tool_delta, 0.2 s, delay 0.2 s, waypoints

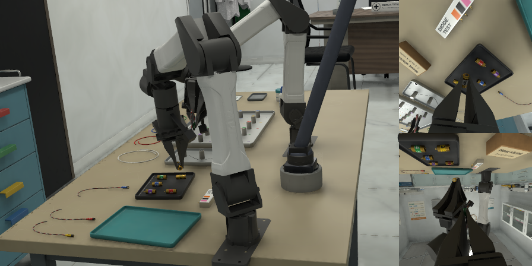R -49 395 1451, -11 27 -96, 98 16 -7, 5. L -91 459 1326, 3 98 20, -97 8 -25, 11. Camera 1333, -2 28 96, 100 9 0

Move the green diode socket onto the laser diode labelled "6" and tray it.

R490508526500497476495 L505499490505495531490
